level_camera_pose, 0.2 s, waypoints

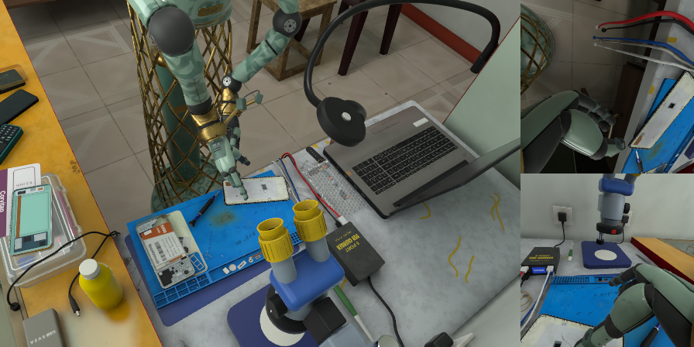R 40 682 488, 60 80 -5, -3 -4 -100, 61, tips 13 -11 103, 13 88 104, 5 36 62. L 7 759 612, -2 1 -100, -6 -100 -1, 22, tips 13 -22 105, 18 -56 105, 3 -57 105. Camera 1534, 9 80 59, 99 -11 0
R510671372560580495497496400061t500500500i500500500m500500500 L502690403498501400494400499022t500500500i500500500m500500500

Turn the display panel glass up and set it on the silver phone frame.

R515676377558581505510499401060i500501500 L505692407502500400500400500021
